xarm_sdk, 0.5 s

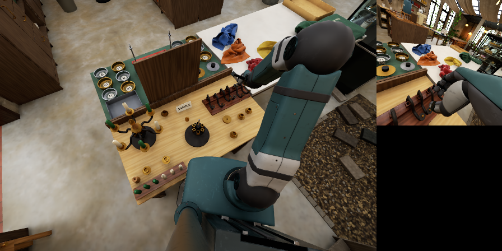R 635 1 221, 18 28 -94, 90 -43 4, 24, tips 15 27 124, 23 66 125, 7 66 125. Base. Camera 1 184 886, 43 8 -90, 17 -98 0
arm.set_servo_cartesian([635.5, 1.1, 221.0, 177.4, -19.1, 65.6])
arm.set_gripper_position(211)
arm.move_thumb(14.6, 27.3, 124.3)
arm.move_index(23.4, 66.4, 125.0)
arm.move_middle(6.5, 65.9, 125.4)
base.move(0.0, 0.0, 0.0)

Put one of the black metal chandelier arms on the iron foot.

arm.set_servo_cartesian([636.2, 77.8, 126.8, 185.1, -39.6, 48.6])
arm.set_gripper_position(214)
arm.move_thumb(14.7, 27.0, 124.4)
arm.move_index(23.4, 66.5, 125.0)
arm.move_middle(6.5, 66.1, 125.5)
